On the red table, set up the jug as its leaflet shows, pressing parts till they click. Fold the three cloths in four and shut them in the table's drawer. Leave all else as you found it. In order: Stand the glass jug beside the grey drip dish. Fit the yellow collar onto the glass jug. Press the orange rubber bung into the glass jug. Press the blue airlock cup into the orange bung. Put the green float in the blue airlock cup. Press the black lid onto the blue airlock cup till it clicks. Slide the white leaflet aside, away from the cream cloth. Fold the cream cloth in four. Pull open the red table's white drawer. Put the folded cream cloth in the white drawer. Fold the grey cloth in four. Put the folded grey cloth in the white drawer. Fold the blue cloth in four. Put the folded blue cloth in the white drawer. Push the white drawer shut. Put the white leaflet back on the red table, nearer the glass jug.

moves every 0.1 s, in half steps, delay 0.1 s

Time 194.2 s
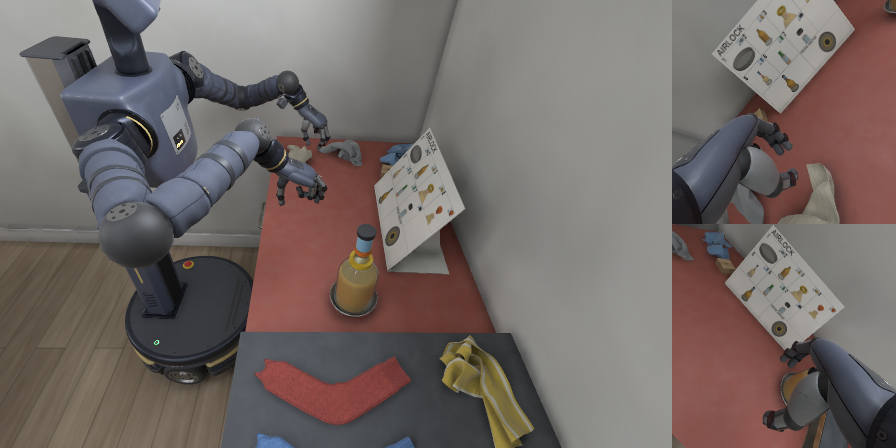C543 R488642423500600500596500529073t515502624i524591626m507591626r490540566l479539559e435595340 L493665529500600500404500528025t515473624i524434625m507433624r490460566l479461559e419652584

L505552512501510498500r500500501
L503552509501510498500
L502550507500510500500
L501548504500510500500l500500499
L503544505500508500500
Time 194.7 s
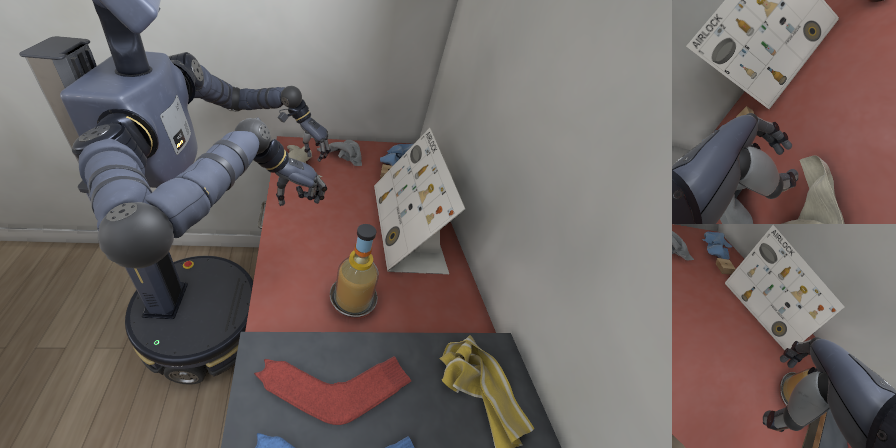C543 R488642423500600500596500529073t515502624i524591626m507591626r490540566l479539560e435595340 L495679532500600500407500537029t515475624i524431625m507431625r490460566l479461560e411654586

L501540504500508500500
L501534504500508500500
L499528504501506498500
L499516502
L500506500
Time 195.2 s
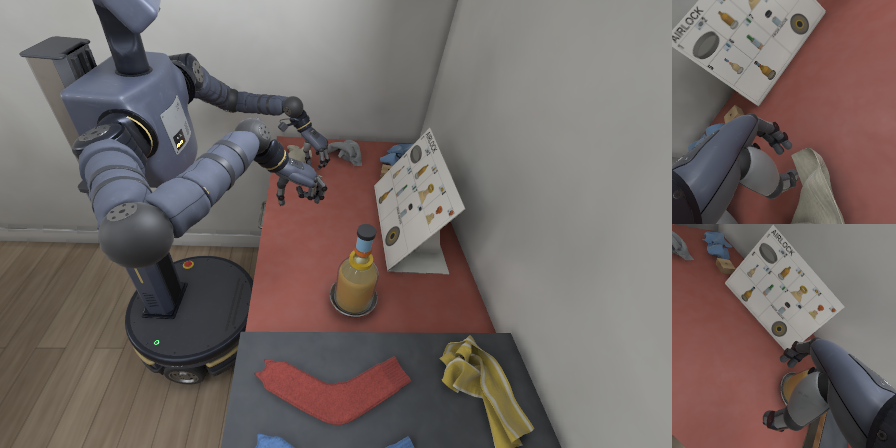C543 R488642423500600500596500529073t515502624i524591626m507591626r490540566l479539560e435595340 L495689533500600501410500543029t515475624i524431625m507431625r490460566l478461559e407656586

hold
hold
L502510499
L503520497
L506524495499500502500
L506524495
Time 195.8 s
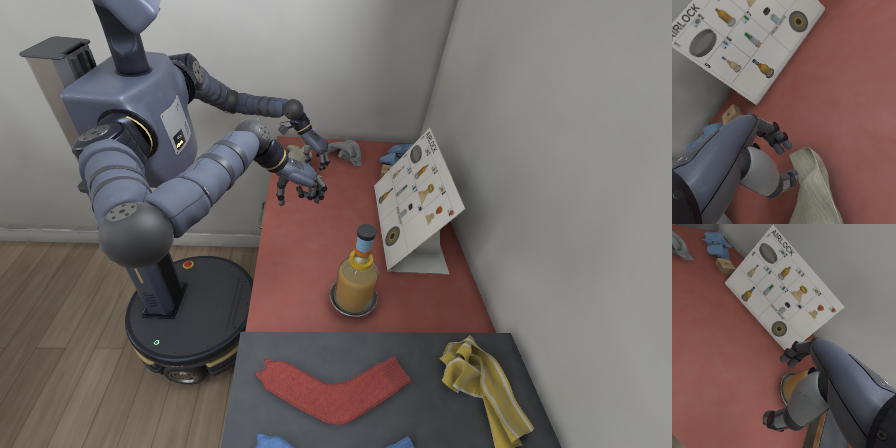C543 R488642423500600500596500529073t515502624i524591626m507591626r490540566l479539560e435595340 L495691532500600501410500543029t515475624i524431625m507431625r490460566l478461559e407657585

L505524497
L502524499498500499500
L501516498
L498510501
L495506503
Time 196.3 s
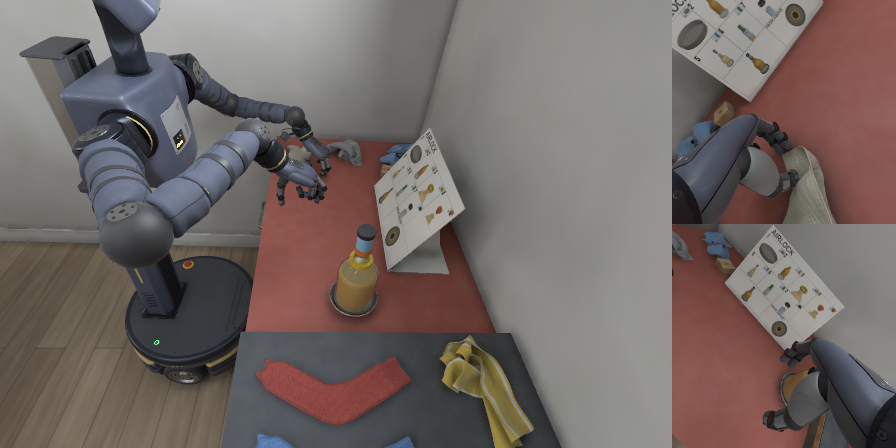C543 R488642423500600500596500529073t515502624i524591626m507591626r490540566l479539560e435595340 L496697532500600499410500543029t515475624i524431625m507431625r490460566l478461559e407659583

L495504503
L496504501
L495504503t500498500i500501500m500501500r500500499
Lt501493499i500503499m500503499r500500498l501500498
Lt501489498i499505499m499505499r500500497
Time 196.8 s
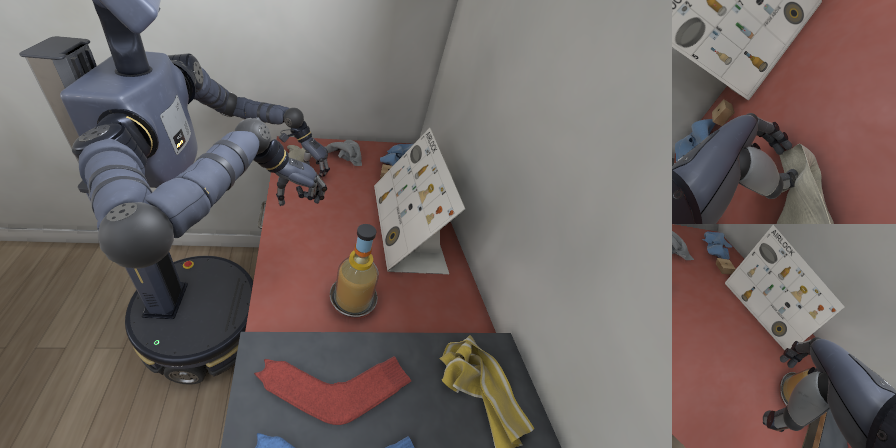C543 R488642423500600500596500529073t515502624i524591626m507591626r490540566l479539560e435595340 L495699532500600499410500543029t515475624i524431625m507431625r490460566l478461559e405659583

Lt500492498r500500497l501499497
Lt499506501i500497501m500497501r500500502l500500502
Lr500500502l500500502
Lt500502502i501502501m501503501r500500502
Lm500504500l500500501
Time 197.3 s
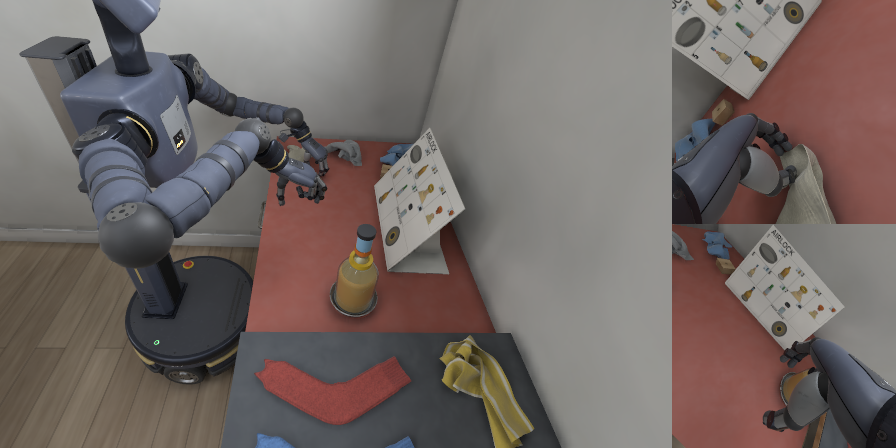C543 R488642423500600500596500529073t515502624i524591626m507591626r490540566l479539560e435595340 L495699532500600499410500543025t515472624i523432625m506432625r490460565l479461559e405659584

Lt500495500i500505500m500505500
Lt500495500i500506500m500505500
Lt500495500i500506500
Lt500496500i500506500m500505500
Lt500495500i500507499m500505500
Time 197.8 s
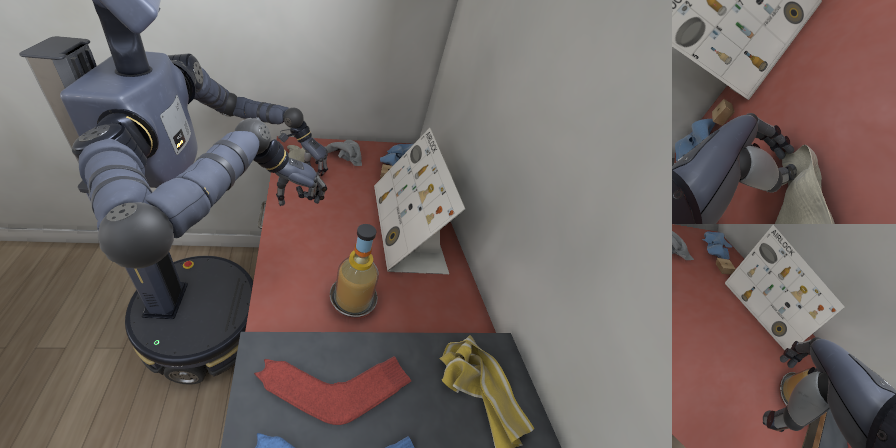C543 R488642423500600500596500529073t515502624i524591626m507591626r490540566l479539560e435595340 L495699532500600499410500543013t515467625i524440626m507439625r490460566l479461560e405659584

Lt500495500i500507500m500505500
Lt500495500i500506500m500505500
Lt500495500i499506499m500505500
L500502500t500494500i499507499m500506500
Lt500492499m500506499
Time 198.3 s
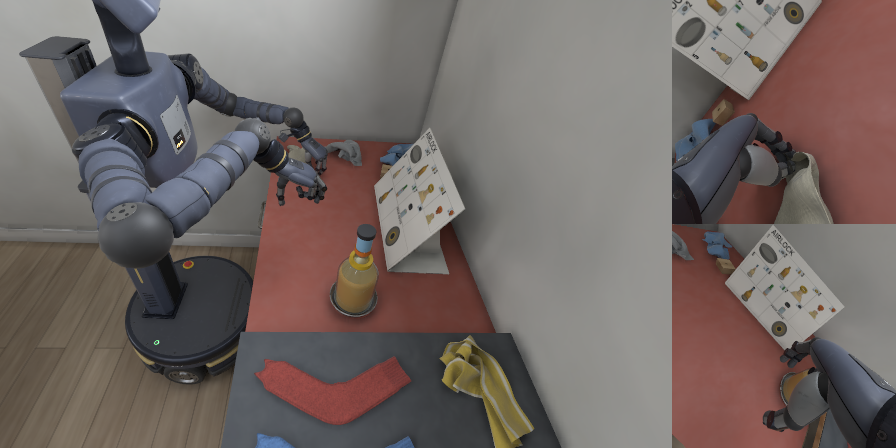C543 R488642423500600500596500529073t515502624i524591626m507591626r490540566l479539560e435595340 L495699532500600499410500543000t515462625i524448626m507446626r490460566l479461560e405659584

Lt500493499i499503499m500504499
Lt501490497i499504499m499504498l500500499
Lt502486496i498506498m499505498r500500497l500500497
Lt502485495i498507498m499505498l501500497
Lr500500497
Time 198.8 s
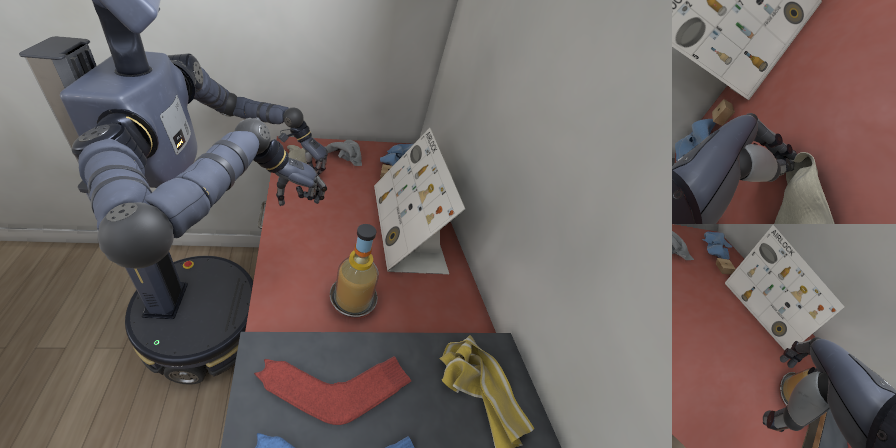C543 R488642423500600500596500529073t515502624i524591626m507591626r490540566l479539560e435595340 L495699532500600500410500543000t514460626i525450626m506451625r490460565l478461558e405659584

Lr500500497l501499498
Ll501499498
Lr500500497l500500498
Lr500500497l500500498
Ll500500498
Lr500499498l500499498
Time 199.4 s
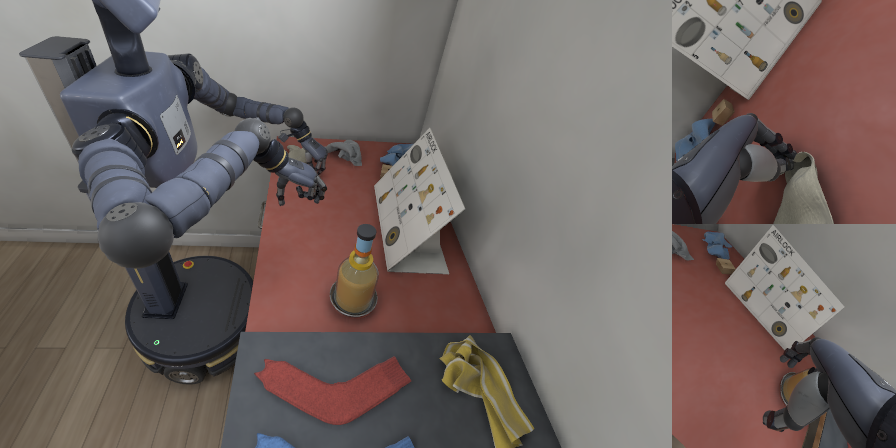C543 R488642423500600500596500529073t515502624i524591626m507591626r490540566l479539559e435595340 L495699532500600500410500543000t514459625i525450626m506451626r490460559l479460553e405659584

Ll500499498
Lr500499498
Lr499499499l500499499
Lr499499499
Lr499498499
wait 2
L500494500t502484494i497509496m500506496
L500486500t504476490i495513495m499510494r500500501l500500501
L500482500t504470486i494516493m498513492
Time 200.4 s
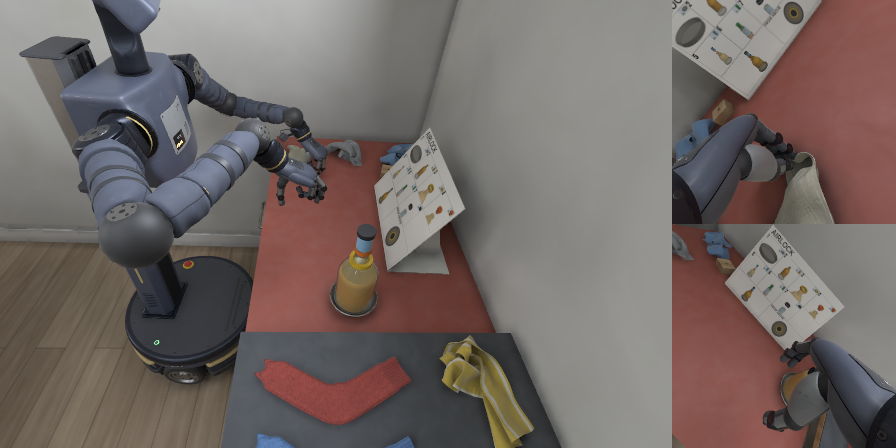C543 R488642423500600500596500529073t515502624i524591626m507591626r490540566l479539560e435595340 L495698532500600500410500543000t514458625i525450626m507451625r490457556l478458551e405659584

L500480500
L502476501t505470486r500499499l500500499
L502472501
L500470500
L499468498
